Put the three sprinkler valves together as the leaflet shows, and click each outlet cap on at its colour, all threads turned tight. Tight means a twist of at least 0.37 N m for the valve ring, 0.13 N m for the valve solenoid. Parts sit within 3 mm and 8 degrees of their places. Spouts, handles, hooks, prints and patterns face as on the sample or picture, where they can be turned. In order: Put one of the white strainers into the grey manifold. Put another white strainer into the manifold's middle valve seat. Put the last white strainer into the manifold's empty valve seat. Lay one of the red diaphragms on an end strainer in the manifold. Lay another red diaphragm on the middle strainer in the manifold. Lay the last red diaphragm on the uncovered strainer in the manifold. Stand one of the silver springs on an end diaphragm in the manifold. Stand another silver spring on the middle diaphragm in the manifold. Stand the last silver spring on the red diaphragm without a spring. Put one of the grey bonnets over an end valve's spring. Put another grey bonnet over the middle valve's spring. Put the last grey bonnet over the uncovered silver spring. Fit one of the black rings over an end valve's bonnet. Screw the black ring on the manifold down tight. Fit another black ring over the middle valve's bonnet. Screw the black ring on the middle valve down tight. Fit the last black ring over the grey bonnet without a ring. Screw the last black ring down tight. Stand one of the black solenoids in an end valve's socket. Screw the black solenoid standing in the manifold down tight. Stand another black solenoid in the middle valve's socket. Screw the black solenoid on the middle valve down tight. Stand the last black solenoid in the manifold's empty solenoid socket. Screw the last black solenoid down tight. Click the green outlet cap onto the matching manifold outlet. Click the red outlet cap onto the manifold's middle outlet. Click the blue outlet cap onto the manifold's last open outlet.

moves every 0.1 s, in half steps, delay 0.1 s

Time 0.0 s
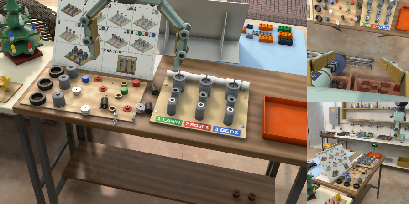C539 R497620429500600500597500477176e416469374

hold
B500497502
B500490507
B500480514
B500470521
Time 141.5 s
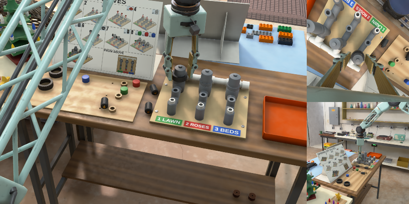C539 R533693525500600500405500468064e497533441

R500500500500418500500
R500500500500418500500
R500500500500418500500
R500500500500418500500
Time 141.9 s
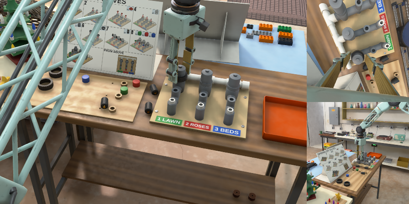C539 R533692525500600500440500420064e496533441

R500500500500418500500
R500500500500418500500
R500500500500418500500
R500500500500418500500
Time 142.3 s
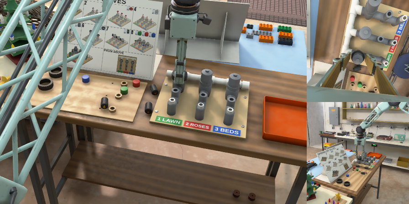C539 R533693525500600500496500400064e496533441

R500500500500418500500
R500500500500418500500
R500500500500418500500
R500500500500418500500
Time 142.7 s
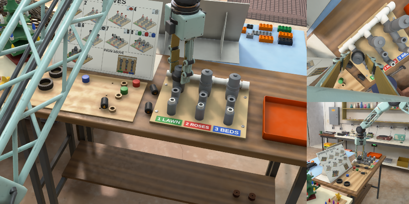C539 R533692525500600500553500415064e497533441

R500500500500418500500
R500500500500418500500
R500500500500418500500
R500500500500418500500
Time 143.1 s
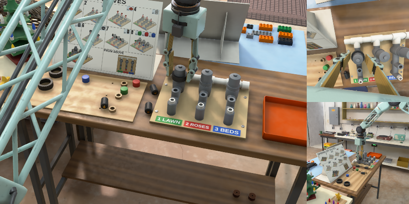C539 R533692525500600501592500460064e497533441

R500500500500418500500
R500500500500418500500
R500500500500418500500
R500500500500418500500
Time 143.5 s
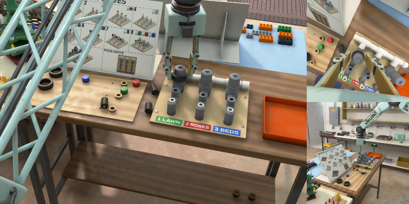C539 R533693525499600500598500520064e497533441

R500500500500418500500
R500500500500418500500
R500500500501418498500
R500500500501418498500
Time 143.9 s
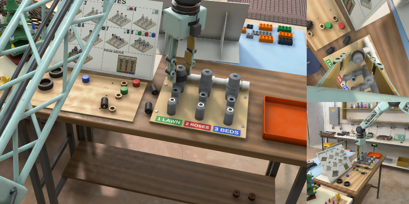C539 R533693525499600500570500572064e497533441

R500500500500418500500
R500500500500418500500
R500500500500418500500
R500500500500418500500
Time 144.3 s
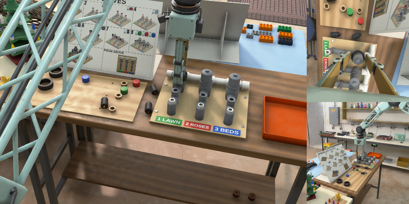C539 R533692525500600500517500599064e497533441

R500500500500418500500
R500500500500418500500
R500500500500418500500
R500500500500420500500
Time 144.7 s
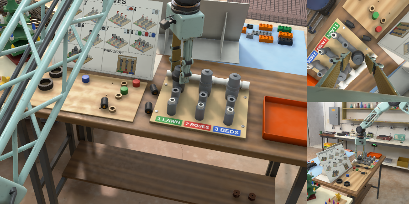C539 R533692525500600500458500591064e497533441

R500500500500428500500
R500498500500442500500
R500502500500464500500
R500500500500484500500
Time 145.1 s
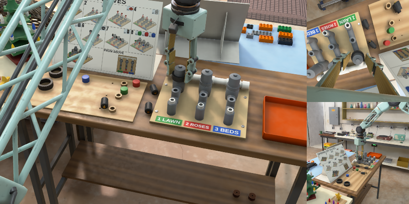C539 R533693525500600500420500560064e497533441

hold
hold
R500500500500502500485
hold
hold
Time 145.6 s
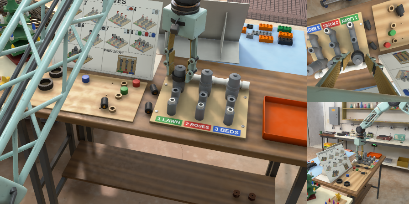C539 R533693525500600500418500558064e497533441

hold
hold
hold
R500500500500500500495
R500500500500520500500
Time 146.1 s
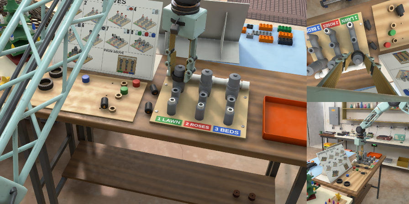C539 R533693525500600500418500558053e497533441

R500500500500548500500
R500500500500568500500
R500500500500578500500
R500500500500582500500
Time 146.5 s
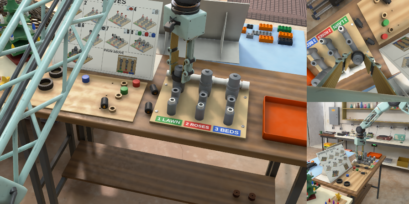C539 R533693525500600500445500583053e497533441

R500500500500584500500
R500500500500582500500
R500500500500582500500
R500500500500582500500
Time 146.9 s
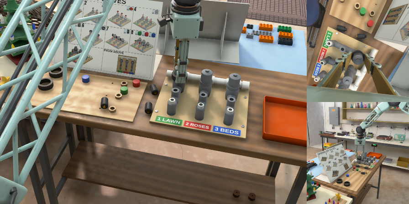C539 R533693525500600500502500600053e497533441

R500500500500582500500
R500500500500582500500
R501500498500582500500
R501500498500582500500
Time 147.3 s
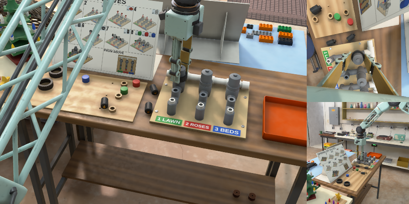C539 R533693525500600500559500581053e497533441

R501500498500582500500
R500500500500582500500
R500500500500582500500
R500500500500582500500
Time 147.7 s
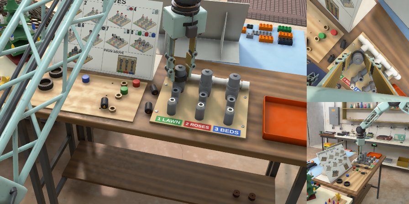C539 R533693525500600500594500534053e497533441

R501500498500582500500
R501500498500582500500
R499500497500582500500
R498500499500582500500
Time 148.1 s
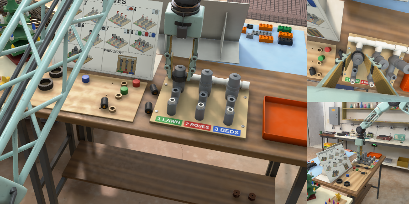C539 R533693525500600500597500474053e497533441

R498500499500584500500
R498500499499582502500
R498500499499582502500
R498500499500582500500
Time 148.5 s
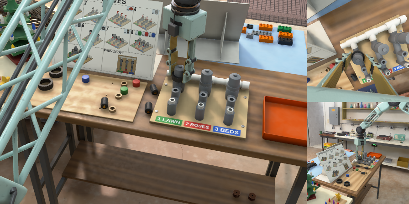C539 R533693525500600500565500424053e497533441

R498500499500582500500
R498500499500582500500
R498500499499582502500
R498500499499582502500
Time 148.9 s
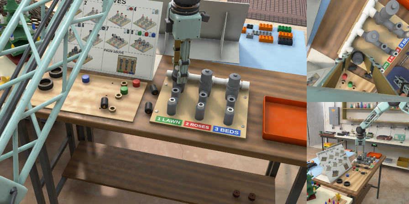C539 R533693525501600500510500401053e496533441

R500500500500582500500
R498500499500582500500
R498500499500584500500
R498500499502582501500
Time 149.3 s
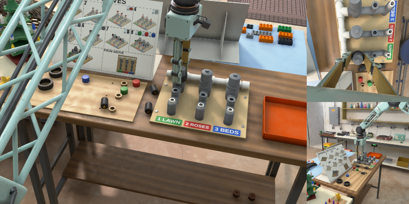C539 R533693525501600500452500412053e496533441

R500500500502582501500
R500500500502582501500
R500500500500582500500
R500500500500582500500
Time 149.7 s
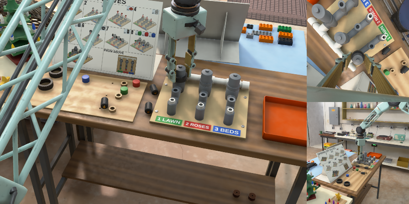C539 R533693525500600500411500455053e497533441

R500500500500582500500
R500500500500574500500
R500500500500558500500
R500500500500538500500
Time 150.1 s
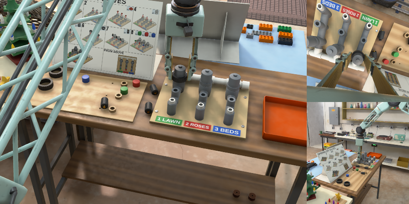C539 R533693525500600500400500509053e497534441

hold
hold
R500500500500500500511
hold
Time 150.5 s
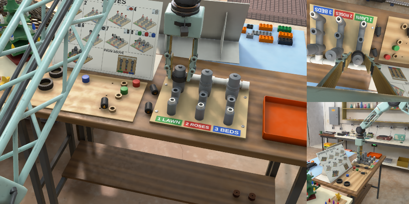C539 R533693525500600500402500521053e497534441

hold
hold
R500500500500498500500
R500500500500478500500
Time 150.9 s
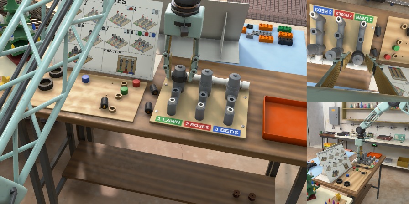C539 R533693525500600500402500521064e497534441

R500500500500450500500
R500500500500430500500
R500500500500420500500
R500500500500416500500
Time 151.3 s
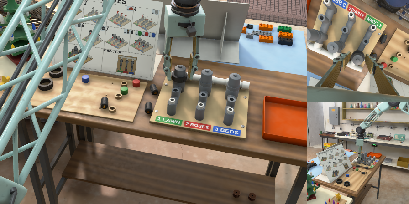C539 R533693525500600500401500483064e497534441

R500500500500416500500
R500500500500416500500
R500500500500416500500
R500500500500416500500
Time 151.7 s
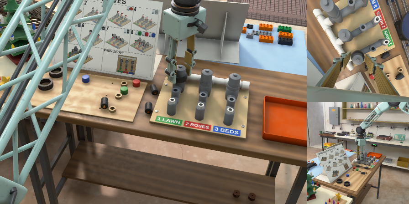C539 R533693525500600500429500429064e497534441

R500500500500416500500
R500500500500418500500
R500500500500418500500
R500500500500416500500
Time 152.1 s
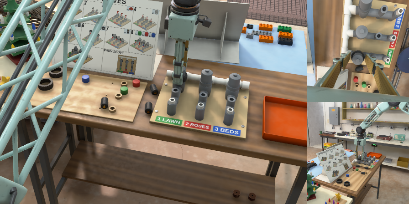C539 R533693525500600500483500401064e497533441

R500500500500416500500
R500500500500416500500
R500500500500416500500
R500500500500418500500
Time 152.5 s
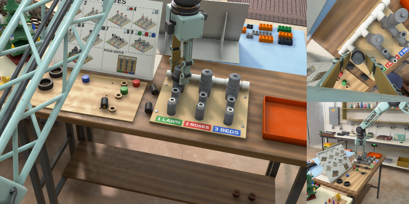C539 R533693525500600500543500410064e497533441

R500500500500418500500
R500500500500418500500
R500500500500418500500
R500500500500416500500
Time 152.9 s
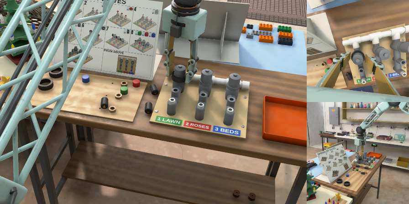C539 R533693525500600500587500450064e497533441

R500500500500416500500
R500500500500416500500
R500500500500418500500
R500500500500416500500
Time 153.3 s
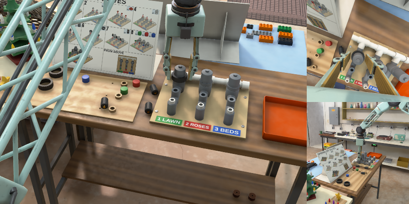C539 R533693525499600500600501510064e497534441

R500500500500416500500
R500500500501418498500
R500500500501418498500
R500500500500416500500
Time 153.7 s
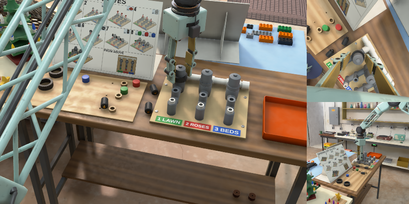C539 R533693525500600500576500565064e497534441

R500500500500416500500
R500500500500418500500
R500498500500418500500
R500500500500418500500
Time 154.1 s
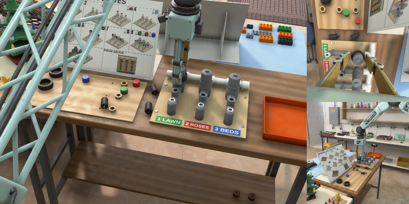C539 R533693525500600500525500597064e497534441

R500502500500416500500
R500500500500416500500
R500500500500416500500
R500500500500418500500
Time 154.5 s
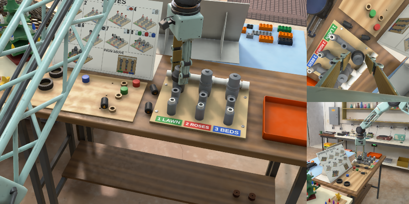C539 R533693525500600500465500594064e497534441

R500500500500426500500
R500500500500438500500
R500500500500462500500
R500500500500484500500
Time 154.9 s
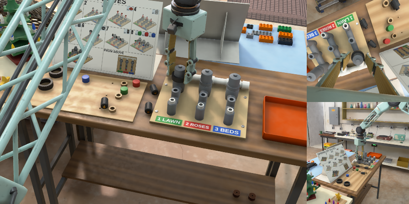C539 R533693525500600500424500565064e497534441

hold
hold
R500500500500502500484
hold
hold
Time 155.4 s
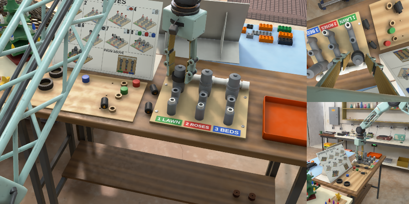C539 R533693525500600500422500563064e497534441

hold
hold
hold
R500500500500500500494
R500500500500522500500
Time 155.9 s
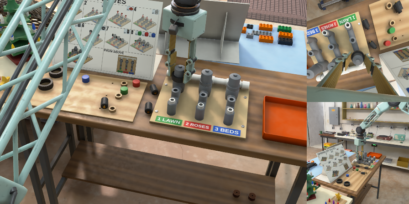C539 R533693525500600500422500563053e497534441

R500500500500550500500
R500500500500572500500
R500500500500580500500
R500500500500582500500
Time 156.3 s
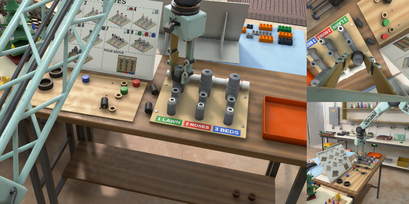C539 R533693525500600500445500584053e497534441

R500500500500582500500
R500500500500584500500
R500500500500584500500
R501500498500582500500
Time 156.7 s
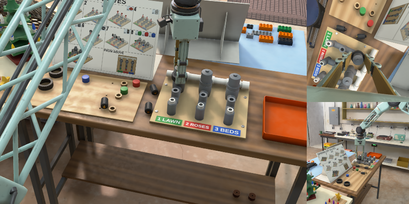C539 R533693525500600500503500600053e497534441

R501500498500582500500
R501500498500584500500
R501500498500584500500
R501500498500584500500
